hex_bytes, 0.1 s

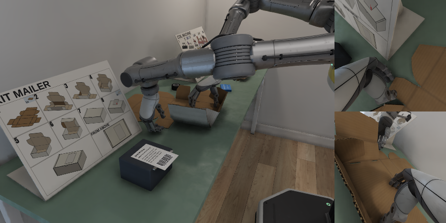R 169 485 1030, -1 100 0, -100 -1 -8, 89, tips 10 -3 133, 25 101 136, 6 104 134, -11 104 131. L -33 470 861, 49 74 46, 48 -67 56, 29, tips 15 -29 134, 25 -72 135, 7 -75 136, -11 -73 132. Base. Camera 1282, 0 45 89, 100 0 0

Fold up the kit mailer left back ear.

8008008008008008002B08008008008008008008008008008008008008057F88338AC811800BBA800800800800800800800800800800800800800800800
